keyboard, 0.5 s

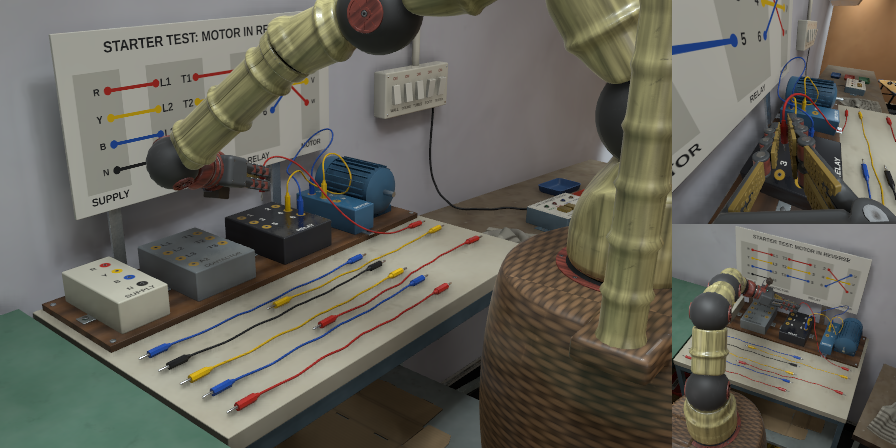R -150 410 1325, 38 36 85, 92 -7 -38, 11. Base. Camera 561, 0 35 93, 100 1 0

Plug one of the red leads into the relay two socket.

> d17 f17 w58 i12 q3 l1 x11
